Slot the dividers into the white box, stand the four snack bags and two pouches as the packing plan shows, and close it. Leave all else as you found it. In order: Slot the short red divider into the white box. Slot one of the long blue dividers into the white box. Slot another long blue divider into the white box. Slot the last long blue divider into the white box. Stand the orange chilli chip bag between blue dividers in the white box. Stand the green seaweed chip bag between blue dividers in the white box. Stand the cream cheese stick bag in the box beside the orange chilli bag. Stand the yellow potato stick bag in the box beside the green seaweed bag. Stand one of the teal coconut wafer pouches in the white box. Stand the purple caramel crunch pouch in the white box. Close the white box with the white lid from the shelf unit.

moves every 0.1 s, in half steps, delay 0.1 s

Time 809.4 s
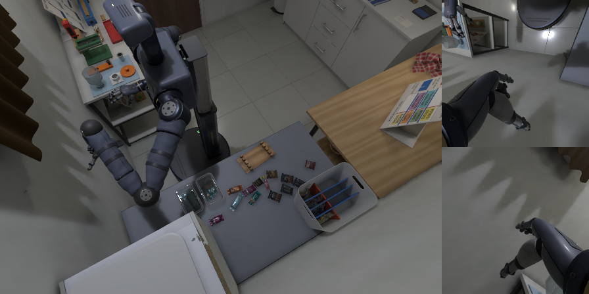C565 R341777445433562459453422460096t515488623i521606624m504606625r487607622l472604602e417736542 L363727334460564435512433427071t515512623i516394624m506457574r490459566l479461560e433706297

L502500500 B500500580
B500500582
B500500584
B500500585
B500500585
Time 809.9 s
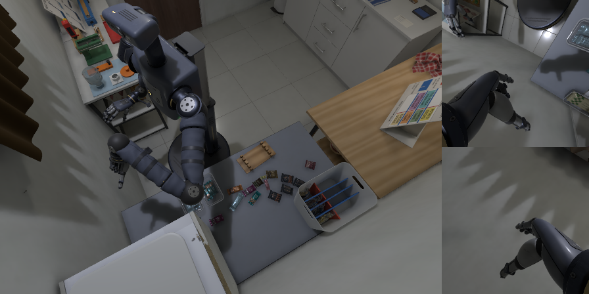C565 R342777414449562441467422447096t515488623i521606624m504606625r487607622l472604602e385737529 L397727315482564425534433434071t515512623i516394624m506457574r490459566l479461560e476706301

B500500584
B500500582
B500500579
B500500576
B500500572
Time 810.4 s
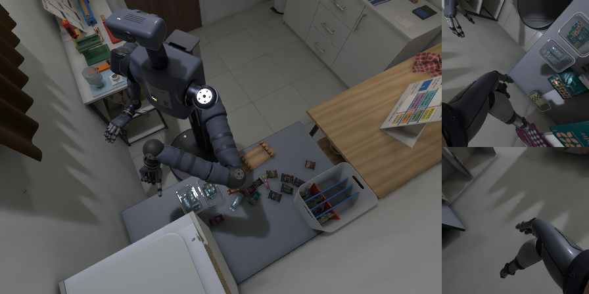C565 R351777388467562429483422440096t515488623i521606624m504606625r487607622l472604602e363737513 L431727308502564423551433446071t515512623i516394624m506457574r490459566l479461560e507706314

B500500568
B500500562
B500500556
R500500502 B500500550
L498500500 B500500544
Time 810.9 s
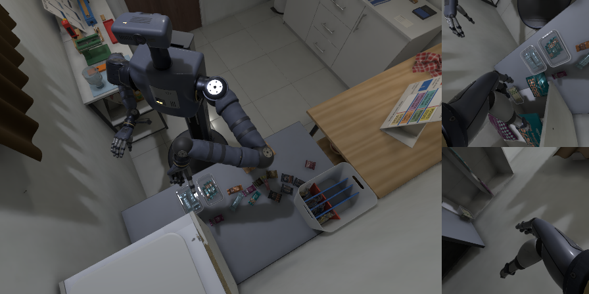C565 R365777367486562423498422438096t515488623i521606624m504606625r487607622l472604602e344737489 L463727310522564426563433460071t515512623i516394624m506457574r490459566l479461560e538706337

B500500536
R498500500 B500500528
B500500521
B500500513
R498500502 L498500500500502500500
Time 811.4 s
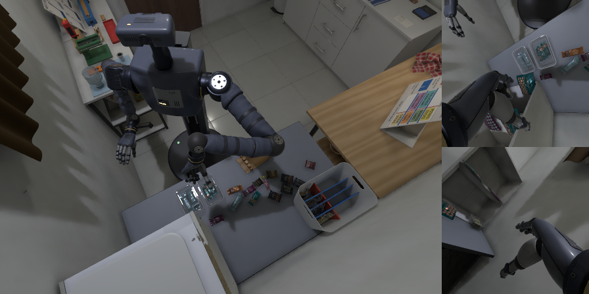C565 R372777361493562422504422438096t515488623i521606624m504606625r487607622l472604602e340736480 L474727312529564429566433466071t515512623i516394624m506457574r490459566l479461560e546706346

hold
hold
hold
hold
hold
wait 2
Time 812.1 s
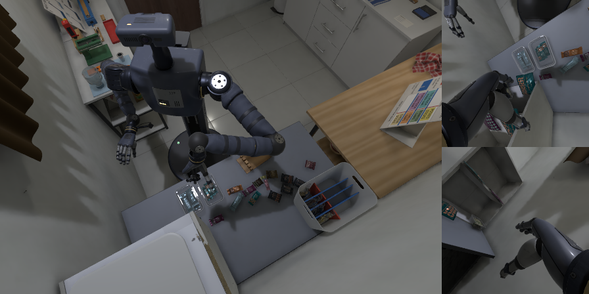C565 R372777361493562422505422438096t515488623i521606624m504606625r487607622l472604602e339736479 L475727312528564429566433466071t515512623i516394624m506457574r490459566l479461560e547706347

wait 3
L486504490496508496500t500494502i499507502
L472508479490516490500t501489503i500512503m500500499r500500499l500500499
L461510469486522486500t501493501i500508501m500499500r500501500l500501500
L457512465484524484500t500492500i500509500l500500501
L455512465484526482500t500492498i500508495l500500501
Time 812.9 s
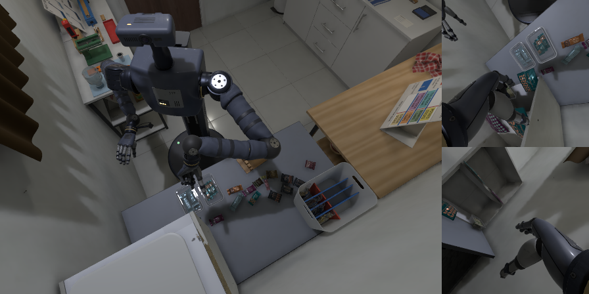C565 R372777361493562422505422438096t515488623i521606624m504606625r487607622l472604602e339736479 L468729307523556421556426464057t515503625i515405626m506456574r490460566l479461559e542707343

L455512465484526482500t500491494i500506497
L455512463484526484500t500490488i500505492m500501500
L457514463484526484500i500508487r500499500
L457514463482528484500t500495491i500504493
L455512465482528482500t501493492i501506491
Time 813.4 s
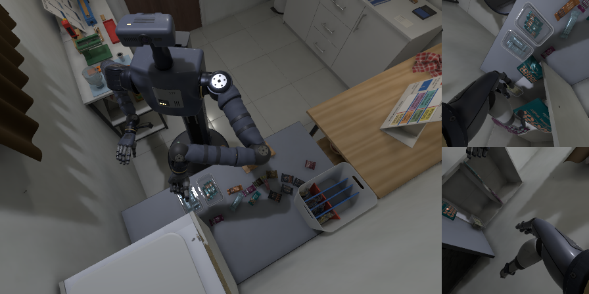C565 R372777361493562422504422438096t515488623i521606624m504606625r487607622l472604602e339736479 L455732295509539408532412466035t515489613i515419613m506457574r490460566l478461560e530708336

L455512463484526482500
L457512465486526484500
L469510475488520490500t500497499i500503499
L484504484492512494500i500501499
L494502494t500497499i500504499m500500499r500500499l501500499
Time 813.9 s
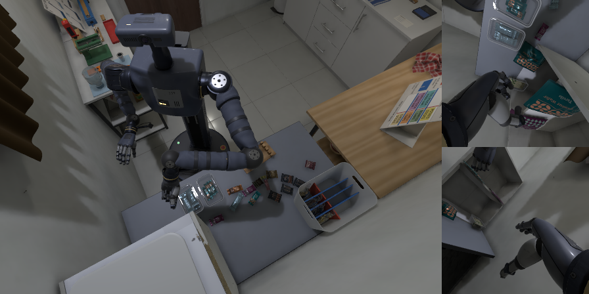C565 R372777361493562422504422438096t515488623i521606624m504606625r487607622l472604602e339736479 L445734288495527404516405472026t516482607i516424608m506457574r490460566l478461560e524708334

Li500503500m500499500r500501500
Li500502500r500500499
Lt500496499i500504499m500500498r500500498l500500498
Lt500501500i500501500m500501500r500499500l500500501
Lt500498500i500504499m500500499r500500499l500500499
Lt501501501i500499501m500500501r500500501l500500501
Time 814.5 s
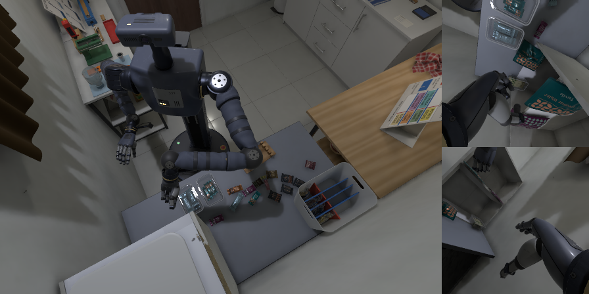C565 R372777361493562422505422438096t515488623i521606624m504606625r487607622l472604602e339736479 L445734287494527404515405473020t516478606i517429607m506457573r490459565l479461559e524708334

L502498500
Lr500500501
Lt500501500i500499500
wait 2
L504512482496500498500
L507524464490502494500
L511534450488502492500
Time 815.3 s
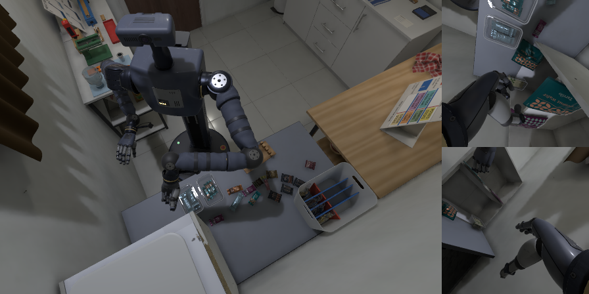C565 R372777361493562422505422438096t515488623i521606624m504606625r487607622l472604602e339736479 L445736284494524403513404476022t517479606i517428607m506457574r490460566l479461559e524709334

L513536446486502492500
L515530448488502494500
L515522454492502496500
L515512462
L515504468498500500500
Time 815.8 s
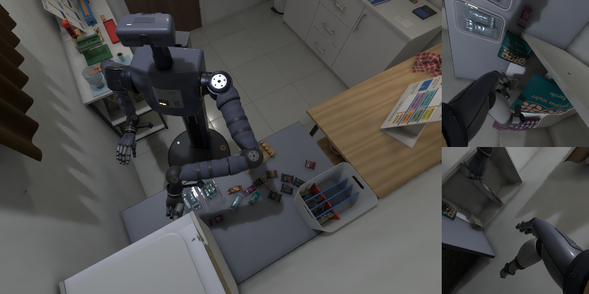C565 R372777361493562422505422438096t515488623i521606624m504606625r487607622l472604602e339736479 L449743270494516401508402484022t517479606i517428607m506457574r490460566l479461559e525711335

L515500472
L513500474
L510500480
L506498488
L504498496
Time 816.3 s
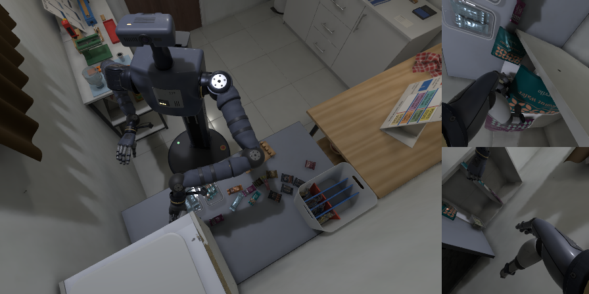C565 R372777361493562422505422438096t515488623i521606624m504606625r487607622l472604602e339736479 L452743264494515401508402484022t517479606i517428607m506457574r490460566l479461559e526711335

hold
L500500500
Lt500496500i500504500
Lt500495500i500505500
hold
Lt500497500i500505500
